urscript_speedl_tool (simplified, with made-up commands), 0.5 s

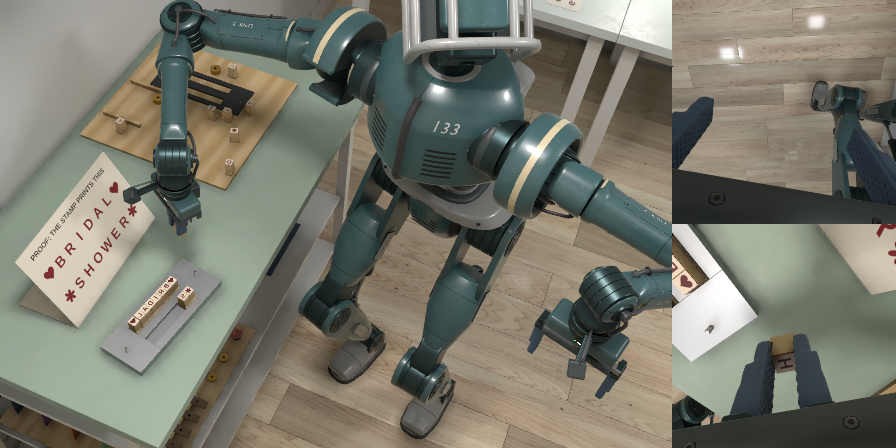R -250 1357 1034, -6 100 4, -60 -7 79, 17. L 417 1155 625, 0 100 0, -78 0 63, 110. Base. Camera 1456, 4 79 61, 100 -5 0

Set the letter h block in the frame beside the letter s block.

right: speedl(in_tool([0.154, -0.204, 0.000, -0.10, 0.01, -0.62]), a=5)
right: rq_move(255)
left: speedl(in_tool([0.000, 0.000, 0.000, 0.00, 0.00, 0.00]), a=5)
left: rq_move(0)
set_base([0.000, 0.000, 0.000])
